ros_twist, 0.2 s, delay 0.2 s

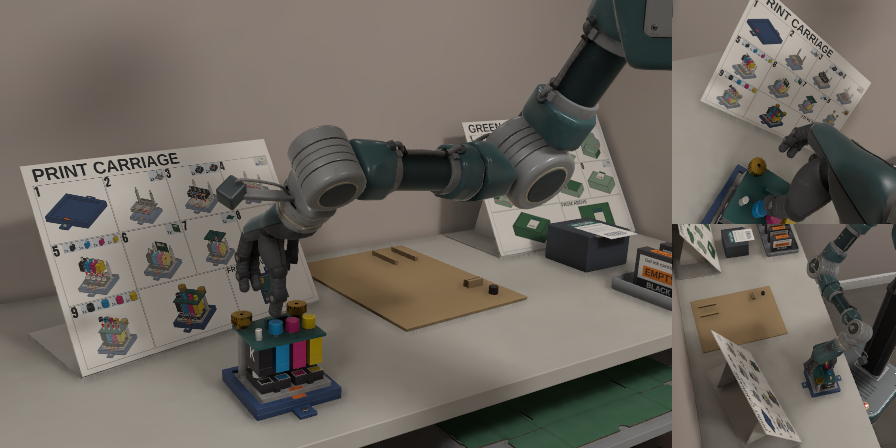R 501 -21 124, 11 -3 -99, 82 -56 11, 60, tips 15 9 125, 24 84 125, 6 84 125, -10 40 66, -21 39 59. Base. Camera 53 692 445, 42 -87 -26, -90 -44 1

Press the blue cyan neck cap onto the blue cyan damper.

twist: {linear: {x: -0.003, y: 0.001, z: -0.027}, angular: {x: 0.00, y: 0.00, z: -0.04}}
gripper: {position: 0.060}
thumb: {thumb_x: 0.000, thumb_y: 0.000, thumb_z: 0.000}
index: {index_x: 0.000, index_y: 0.000, index_z: 0.000}
middle: {middle_x: 0.000, middle_y: 0.000, middle_z: 0.000}
ring: {ring_x: 0.000, ring_y: 0.000, ring_z: 0.000}
little: {little_x: 0.000, little_y: 0.000, little_z: 0.000}
cmd_vel: {linear: {x: 0.000, y: 0.000}, angular: {z: 0.00}}
